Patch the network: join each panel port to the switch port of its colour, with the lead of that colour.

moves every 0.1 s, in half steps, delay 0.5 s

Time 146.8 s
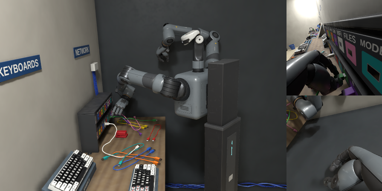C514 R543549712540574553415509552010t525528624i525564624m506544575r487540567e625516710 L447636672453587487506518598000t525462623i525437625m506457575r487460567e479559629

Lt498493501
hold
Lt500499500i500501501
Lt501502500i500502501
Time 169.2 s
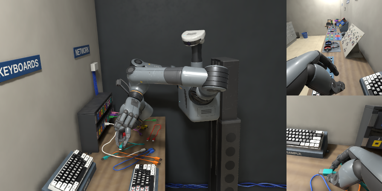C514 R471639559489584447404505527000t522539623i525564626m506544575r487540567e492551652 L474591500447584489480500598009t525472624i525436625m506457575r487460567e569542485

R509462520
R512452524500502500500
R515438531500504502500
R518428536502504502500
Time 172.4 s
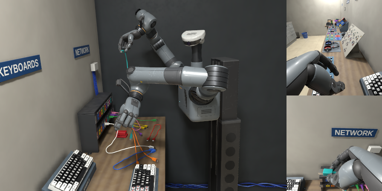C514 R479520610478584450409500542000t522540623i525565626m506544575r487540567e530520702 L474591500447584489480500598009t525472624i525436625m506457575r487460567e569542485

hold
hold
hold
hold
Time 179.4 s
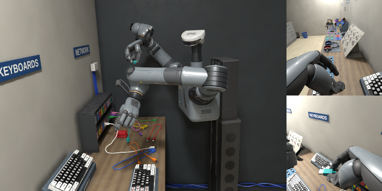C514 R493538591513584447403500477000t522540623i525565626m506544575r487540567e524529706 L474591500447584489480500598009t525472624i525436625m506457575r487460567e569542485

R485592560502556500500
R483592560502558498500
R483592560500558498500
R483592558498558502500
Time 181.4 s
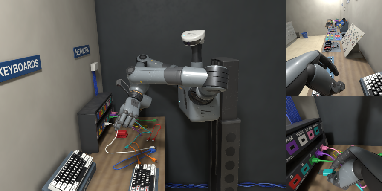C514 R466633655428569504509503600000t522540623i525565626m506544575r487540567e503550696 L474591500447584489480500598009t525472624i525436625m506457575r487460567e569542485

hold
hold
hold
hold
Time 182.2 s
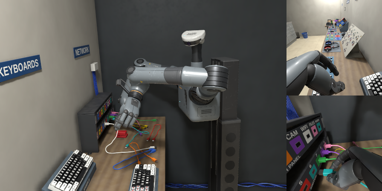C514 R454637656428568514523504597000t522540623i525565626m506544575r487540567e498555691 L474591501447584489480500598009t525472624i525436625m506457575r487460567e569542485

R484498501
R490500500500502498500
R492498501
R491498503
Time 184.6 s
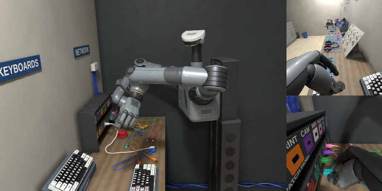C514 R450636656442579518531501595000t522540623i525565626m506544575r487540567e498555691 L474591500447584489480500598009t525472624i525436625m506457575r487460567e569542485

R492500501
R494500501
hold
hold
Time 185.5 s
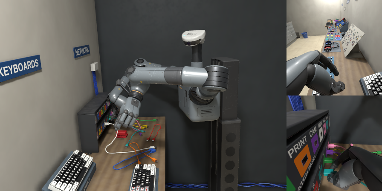C514 R447636657445581518531500595000t521540623i525565626m506544575r487540567e498556691 L474591500447584489480500598009t525472624i525436625m506457575r487460567e569542485

hold
Rt507481502i500500499
Rt512476501i500503499
Rt515477499i501504499
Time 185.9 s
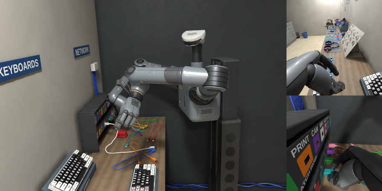C514 R447636657445582518531500595000t521541623i525565626m506544575r487540567e498556691 L474591500446584489480500598009t525472624i525436625m506457575r487460567e569542485

Rt504486499i500501499
Rt496498501i500497500
Rt489504502
Rt487512501
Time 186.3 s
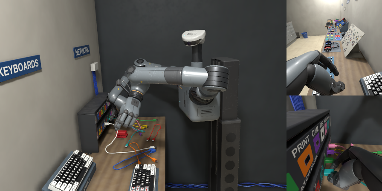C514 R446636657445582518531500595000t521541623i525566626m506544575r487540567e498556691 L474591500446584489480500598009t525472624i525436625m506457575r487460567e569542485

Rt496508500
Rt503503499i500498499
R502500500i500497499
Rt504499500i500497499
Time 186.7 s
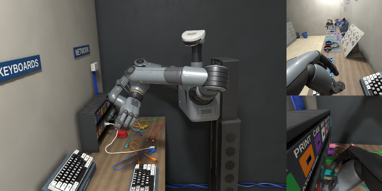C514 R446636657445581518531500595021t530518623i525567625m506544575r487540567e498556691 L474591500447584489480500598009t525472624i525436625m506457575r487460567e569542485

Rt502499500i500497499
hold
R506500501500494500500i500499500
R511500504500486498500
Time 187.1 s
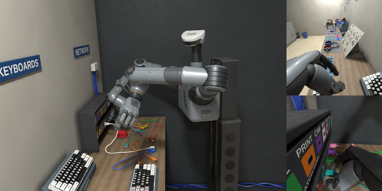C514 R445636657445581518531501595010t522528624i525565625m506544575r487540567e498556691 L474591500447584489480500598009t525472624i525436625m506457575r487460567e569542485

R517502505501482496500i500501501
R519502507501480496500
R517502505499480496500t500501500
R515502505499480496500
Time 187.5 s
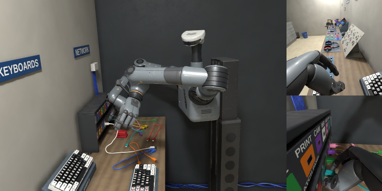C514 R446636657445581518531501595011t525527624i525563624m506544575r487540567e498556691 L474591500447584489480500598009t525472624i525436625m506457575r487460567e569542485

R511502504500486498500
Rt500501500
hold
hold
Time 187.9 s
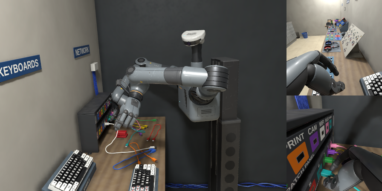C514 R449637658444582511519500598011t525526624i525564625m506544575r487540567e500554695 L474591500447584489480500598009t525472624i525436625m506457575r487460567e569542485

R499496494
R500492490
R499494492
hold
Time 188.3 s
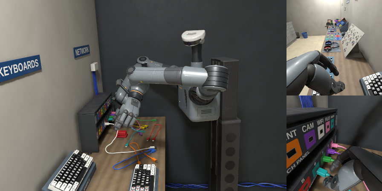C514 R451637659445583505509500600010t525527624i525564625m506544575r487540567e503553698 L474591501447584489480500598009t525472624i525436625m506457575r487460567e569542485

hold
hold
Rt500511499i499487497
hold
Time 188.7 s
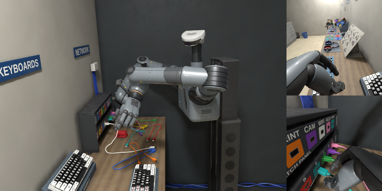C514 R451637658445583505509500600010t525528624i525564625m506544575r487540567e502552697 L474591500447584489480500598009t525472624i525436625m506457575r487460567e569542485

Rt500509500
Rt500505500i499491497
Rt500507499i499487495
Rt500510498i499486495
Rt500512497i499486494
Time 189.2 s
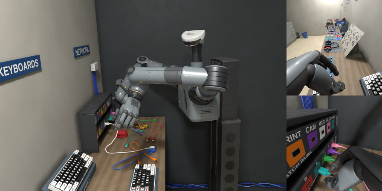C514 R451636657445583506509500600006t525530624i525561625m506544575r487540567e502552697 L474591500447584489480500598009t525472624i525436625m506457575r487460567e569542485

Rt501515495i499485492
Rt502517493i499487493
Rt502519492i499489494
hold
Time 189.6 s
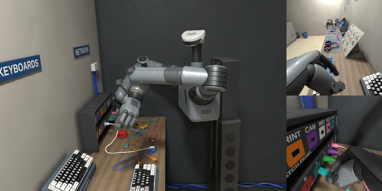C514 R451636657445583506510500600000t525536624i524553623m506544575r487540567e502552697 L474591501447584489480500598009t525472624i525436625m506457575r487460567e569542485

hold
R493502503
R489504506
R484504509
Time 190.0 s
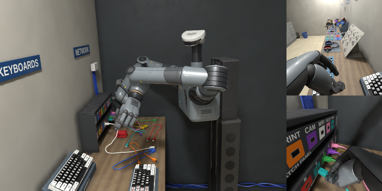C514 R451636657445583506510500600000t525538624i524551623m506544575r487540567e502552697 L474591501447584489480500598009t525472624i525436625m506457575r487460567e569542485

R480506509
R474504508
R470504507t501501500i500499500
R466504506t503502499i500499499
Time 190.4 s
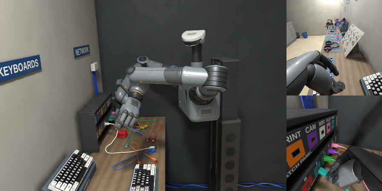C514 R451636657445583506509500600000t525539624i524552623m506544575r487540567e502552697 L474591500447584489480500598009t525472624i525436625m506457575r487460567e569542485

R462504505i500499499
R460506505t505505499
R459508503t505507499i500500501 L490504500
Rt506509498 L490504500
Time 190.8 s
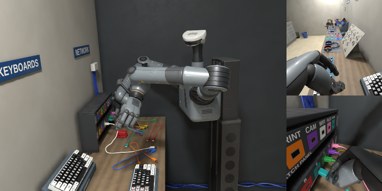C514 R450636658446584506509499600000t524538624i524551622m506544575r487540567e502553697 L475591500446584489480500598009t525472624i525436625m506457575r487460567e569542485

R463510502
R480510500
R494510499
R496510499
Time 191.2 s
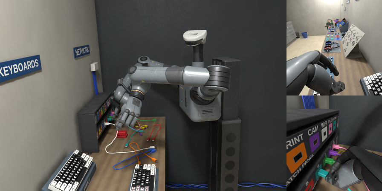C514 R449636659446584506510499600000t525537624i524551621m506544575r487540567e502553697 L476590500446584489480500598009t525472624i525436625m506457575r487460567e569542485

R496510499t500499500i500497499
R496510501t499498499i500495498 L496502501
R494510501t498497499i499493497
Ri499492496
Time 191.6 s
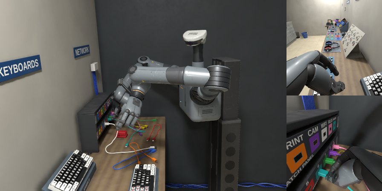C514 R449636659445583506510499600000t525540624i524552623m506544575r487540567e502553697 L475590500446584489480500598009t525472624i525436625m506457575r487460567e569542485

Rt500490499i500504500
Rt502485499i501508501
Rt504482498i501508500
Rt501496501i501509501
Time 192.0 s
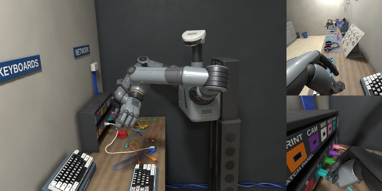C514 R449636659444583506510499600000t525539623i524552622m506544575r487540567e502553698 L475591500446584489480500598009t525472624i525436625m506457575r487460567e569542485

Rt499505501i501512502
Rt499509502i502517504
Ri501508503
Rt500502500i500499501
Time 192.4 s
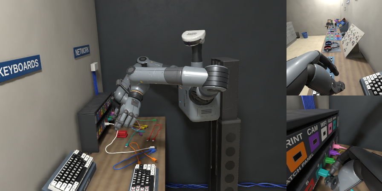C514 R449636659445583506509500600006t526527622i524554621m506544575r487540567e502553698 L474591500447584489480500598009t525472624i525436625m506457575r487460567e569542485

Rt499499500i499494500
hold
Ri500497500
hold
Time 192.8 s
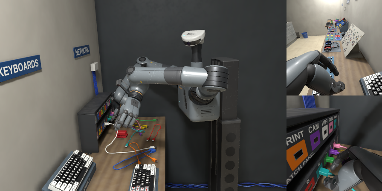C514 R448637659445583505509500600012t526529623i526570624m506544575r487540567e502553697 L474591500447584489480500598009t525472624i525436625m506457575r487460567e569542485

hold
R519484497e506484501
R538466491500498500500
R553440475500488500500
R557420455500478500500
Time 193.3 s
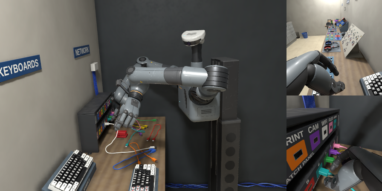C514 R449637659445583505509500600009t525529624i525565625m506544575r487540567e502553698 L474591500447584489480500598009t525472624i525436625m506457575r487460567e569542485

R538412436500464500500 L502498500
R510416421500454498500
R483430412500448498500
R467446413500448500500
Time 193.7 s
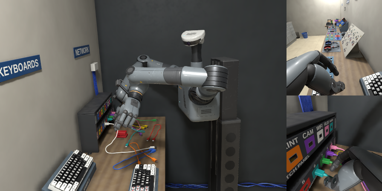C514 R452634658445583505509500600009t525528624i525564625m506544575r487540567e504550698 L474591500447584489480500598009t525472624i525436625m506457575r487460567e569542485

R467468433500456502500
R476484455500468502500
R487496479498482500500
hold
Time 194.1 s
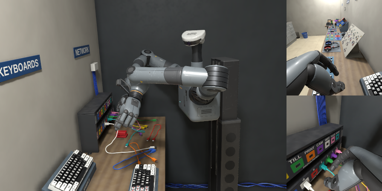C514 R460614642446584489479500598009t525528624i525564625m506544575r487540567e509541700 L474591500447584489480500598009t525472624i525436625m506457575r487460567e569542485

R500500500
hold
B499500499
B490500494
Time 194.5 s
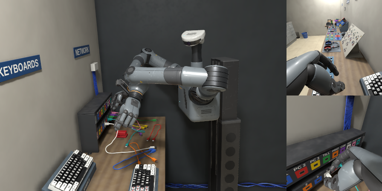C514 R454608629451584474453499588009t525528624i525564625m506544575r487540567e509539698 L474591500447584489480500598009t525472624i525436625m506457575r487460567e569542485

B475500484
B461501474
R513494506 L513492504 B456501470
B462501474
R500500500 B476501485
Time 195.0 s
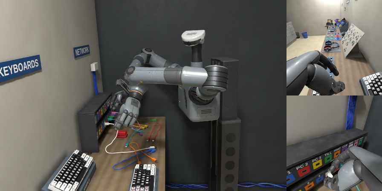C514 R454608629452584473451500587009t525528624i525564625m506544575r487540567e510539699 L474591500447584489480500598009t525472624i525436625m506457575r487460567e569542485

R487506494
hold
hold
L504498501
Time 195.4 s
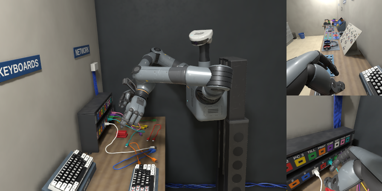C514 R470608639450584477457500590009t525528624i525564625m506544575r487540567e530539705 L482591509446584493486500599009t525472624i525436625m506457575r487460567e575542488

hold
hold
hold
hold
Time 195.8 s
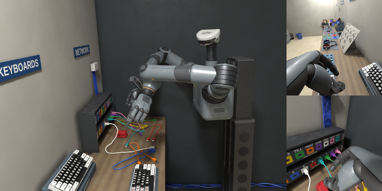C514 R477608642450584478460500592009t525528624i525564625m506544575r487540567e539539707 L485591513446584494489500599009t525472624i525436625m506457575r487460567e578542489

R492506490500492500500
R489512480500482500500
R482524464498468500500
R472534452498456498500
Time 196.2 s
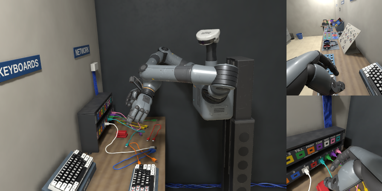C514 R477608642450583478460500591009t525528624i525564625m506544575r487540567e538539707 L486591513446584494489500599009t525472624i525436625m506457575r487460567e579542489

R469540446498450498500
R469546444498450498500
R473550444496450499500
R475554445496450499500
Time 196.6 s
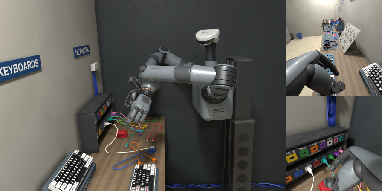C514 R476610640451584475454500589009t525528624i525564625m506544575r487540567e538539707 L485591513446584494489500599009t525472624i525436625m506457575r487460567e578542489

R477562447498450498500e476528486
R479574449498450498500e471532479
R482586454498454498500
R487594461498458498500
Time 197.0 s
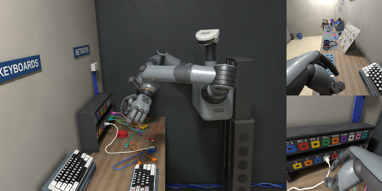C514 R470618628465584459427502568009t525528624i525564625m506544575r487540567e535544706 L485591513446584494489500599009t525472624i525436625m506457575r487460567e578542489

R494580477498472500500
R498558489500484500500
R501532496
hold
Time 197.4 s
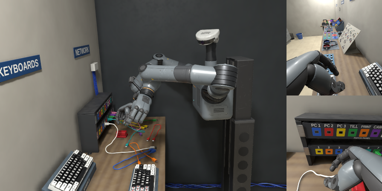C514 R466631616483584448407505538009t525528624i525564625m506544575r487540567e530550703 L485591513446584494489500599009t525472624i525436625m506457575r487460567e578542489

hold
hold
R514506490
R528514481500498500500
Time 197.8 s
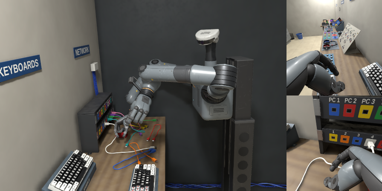C514 R464648610496584446401506516009t525528624i525564625m506544575r487540567e524559699 L485591513446584494489500599009t525472624i525436625m506457575r487460567e578542489

R537520476
R534524478500496500500
R523530484
R509534494
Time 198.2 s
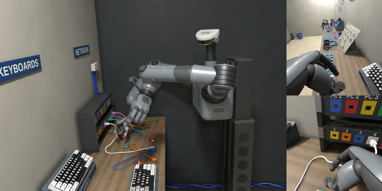C514 R464650610497584446401506515009t525528624i525564625m506544575r487540567e524560699 L485591513446584494489500599009t525472624i525436625m506457575r487460567e578542489

R502530498e495516493
R502522502
R503510509
R503502515
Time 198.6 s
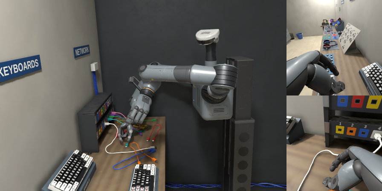C514 R471654605498584446401506513009t525528624i525564625m506544575r487540567e523564698 L485591513446584494489500599009t525472624i525436625m506457575r487460567e578542489

R502502521
R502502521
R502506513i500501500
R501508506
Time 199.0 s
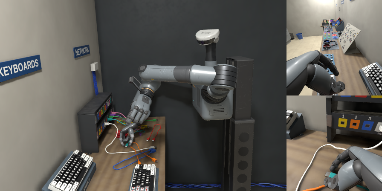C514 R472660605498584446401506513009t525528624i525564625m506544575r487540567e522568697 L485591513446584494489500599009t525472624i525436625m506457575r487460567e578542489

Ri500501501
Ri500501501
Ri500502501
hold
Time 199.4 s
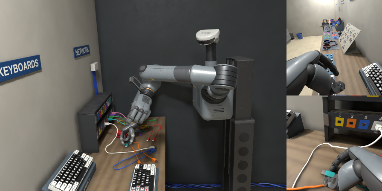C514 R473660608498584445401506513009t526528624i525564625m506544575r487540567e523568699 L485591513446584494489500599009t525472624i525436625m506457575r487460567e578542489

Ri500503501
R500504502
R500502502i500504500
R500502502
hold
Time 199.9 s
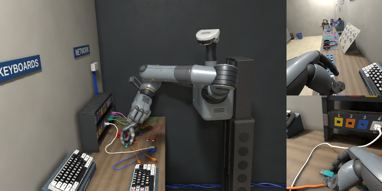C514 R473660608497584445401505513009t526528624i525564625m506544575r487540567e524568700 L485591513446584494489500599009t525472624i525436625m506457575r487460567e578542489

Ri500502500
Ri500499500
Rt499506501i500501500
Rt499507501i499491500
Ri499488498
hold
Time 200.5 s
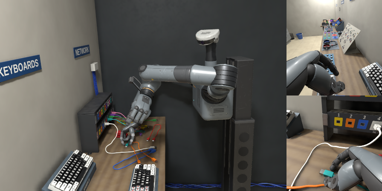C514 R473660609498584445401506513010t526529624i525566625m506544575r487540567e524568700 L485591513446584494489500599009t525472624i525436625m506457575r487460567e578542489

Rt500504499
Rt500508498
Rt500510496
Rt501513495
Rt501514495
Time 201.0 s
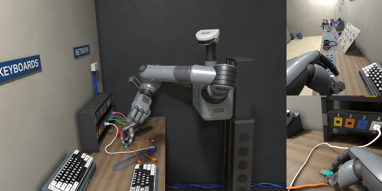C514 R473660609498584446401506513003t525533625i525560625m506544575r487540567e524568700 L485591513446584494489500599009t525472624i525436625m506457575r487460567e578542489

Rt501515495
Rt501516495
hold
hold
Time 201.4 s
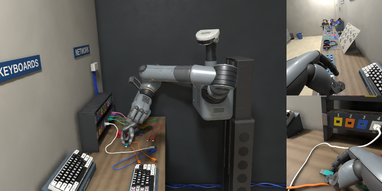C514 R473660609498584446401506513002t525534624i525560625m506544575r487540567e524568700 L485591513446584494489500599009t525472624i525436625m506457575r487460567e578542489

hold
R498480502
R497454504500502500500
R494420511500506500500
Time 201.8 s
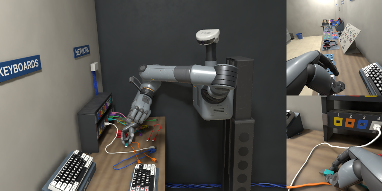C514 R473660609498584446401506513000t525537623i525562625m506544575r487540567e524568700 L485591513446584494489500599009t525472624i525436625m506457575r487460567e578542489

R494398523500512500500e528430523
R493392539500520502500e539430531
R490398553500530502500e545442534
R488408567500538500500e548454537
